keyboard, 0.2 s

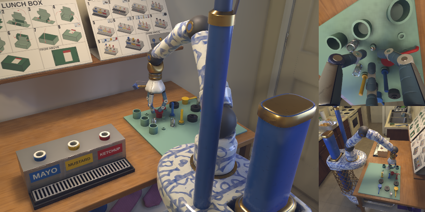R -10 713 1292, 0 99 -11, 39 10 92, 25, tips 0 -21 146, 18 10 147, -18 10 146. Base. Camera 790, 1 47 88, 100 -2 0

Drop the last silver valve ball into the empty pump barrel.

> d1 f6 e1 x13 thumb 0 6 -2 index -8 -5 -4 middle 7 -4 -3
